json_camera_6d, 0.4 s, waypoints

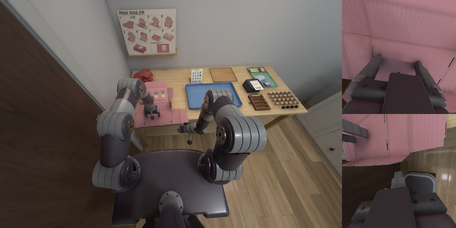R 62 122 860, -51 18 84, 86 7 51, 0. L -149 14 938, 0 47 88, 100 -6 4, 94. Base. Camera 1623, 0 -52 -85
{"right": {"position": [0.062, 0.122, 0.860], "rotation": [-0.035, -0.981, 0.190, 0.857, 0.069, 0.511], "gripper": 0.000}, "left": {"position": [-0.149, 0.014, 0.938], "rotation": [-0.070, -0.881, 0.469, 0.998, -0.060, 0.036], "gripper": 0.094}, "base": [0.000, 0.000, 0.000]}

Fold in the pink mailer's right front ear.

{"right": {"position": [0.066, 0.098, 0.869], "rotation": [-0.035, -0.981, 0.191, 0.857, 0.069, 0.511], "gripper": 0.000}, "left": {"position": [-0.150, 0.022, 0.943], "rotation": [-0.065, -0.875, 0.481, 0.998, -0.055, 0.036], "gripper": 0.094}, "base": [0.000, 0.000, 0.000]}
